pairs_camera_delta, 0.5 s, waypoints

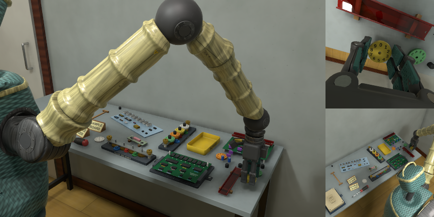R 324 248 1136, 2 92 38, 49 -34 80, 45. Base. Camera 715, 0 -93 -38

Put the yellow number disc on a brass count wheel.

position x=-75 y=-52 z=+23 rotation rx=+0.1 ry=+16.4 rz=+7.0 grip=-6 | base forward=+0 left=+0 turn_left=+0.0
